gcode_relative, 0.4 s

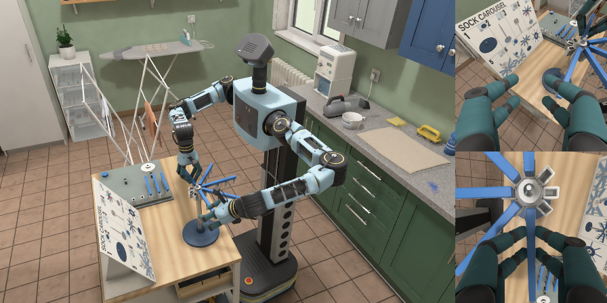R 430 84 273, 0 13 -99, 100 0 0, 5, tips 19 -11 130, 19 10 130, -19 11 130, -19 -11 130. L 477 369 330, 38 -67 -64, -87 -49 0, 34, tips 18 25 131, 19 -25 131, -19 -25 131, -19 25 131. Base. Camera 791 1107 1155, -38 -73 -57, -88 47 -1

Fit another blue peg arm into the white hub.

T1 G91 G1 X-11.1 Y0.1 Z0.3 A-0.5 B-0.3 C-9.5 S0.0
T2 G91 G1 X0.0 Y0.0 Z0.0 A0.0 B0.0 C0.0 S34.4
